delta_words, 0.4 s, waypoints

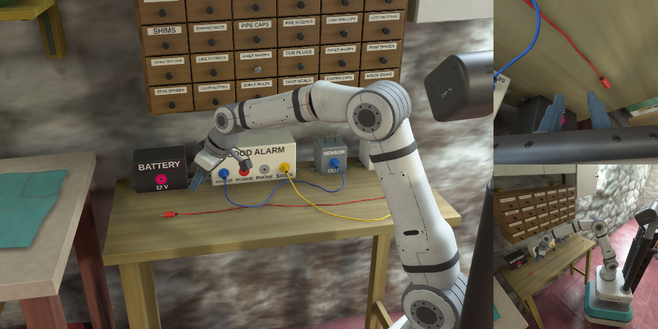R -149 610 1152, -45 86 22, -42 1 -91, 32. Base. Camera 694, -1 44 90, 100 3 0

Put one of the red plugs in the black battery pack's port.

R left 72 down 35 near 30 ccw 18 B500500500
